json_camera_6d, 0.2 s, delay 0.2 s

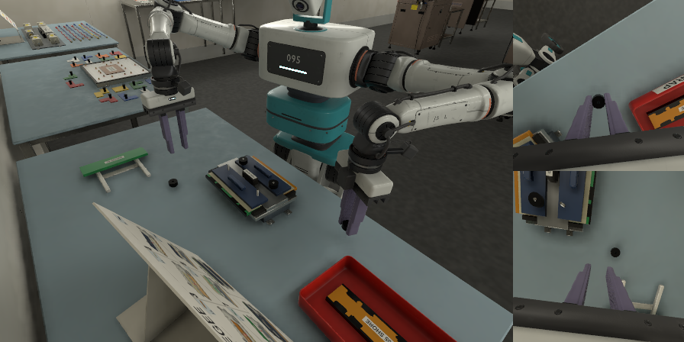R -228 -72 861, 0 81 59, -80 35 -49, 32. L 211 122 683, -1 81 59, 27 57 -78, 24. Base. Camera 1404, 0 -81 -59
{"right": {"position": [-0.228, -0.072, 0.861], "rotation": [0.602, 0.468, -0.647, -0.799, 0.355, -0.486], "gripper": 0.032}, "left": {"position": [0.211, 0.122, 0.683], "rotation": [0.963, -0.155, 0.222, 0.271, 0.569, -0.776], "gripper": 0.024}, "base": [0.000, 0.000, 0.000]}

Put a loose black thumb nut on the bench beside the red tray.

{"right": {"position": [-0.228, -0.072, 0.861], "rotation": [0.602, 0.469, -0.647, -0.799, 0.354, -0.486], "gripper": 0.032}, "left": {"position": [0.232, 0.159, 0.697], "rotation": [0.963, -0.157, 0.220, 0.270, 0.561, -0.782], "gripper": 0.040}, "base": [0.000, 0.000, 0.000]}
